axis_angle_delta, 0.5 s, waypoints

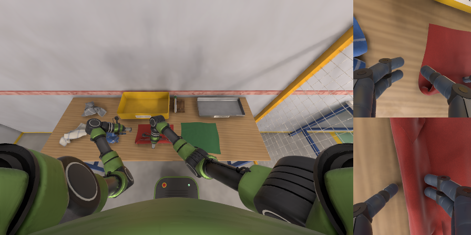R 421 177 21, 10 24 -97, 100 -2 10, 41, tips 0 -31 146, 12 28 147, -12 27 147. L 475 369 83, 26 -17 -95, 9 -98 20, 26, tips 0 22 146, 12 -21 147, -12 -21 147. Base. Head 0 58. Camera 101 2 882, 53 0 -85, 0 -100 0

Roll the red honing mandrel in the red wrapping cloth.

right position: 0.1 0.0 -0.2; rotation: 0.18 -0.98 -0.09 0.4; gripper: 2.2; thumb: 0.0 1.0 0.0; index: 0.0 -0.9 0.0; middle: 0.0 -1.1 0.0
left position: 0.0 0.0 -0.1; gripper: 2.6; thumb: 0.0 -0.2 0.0; index: 0.0 0.1 -0.1; middle: 0.0 0.0 0.0
base: 0.0 0.0 0.0
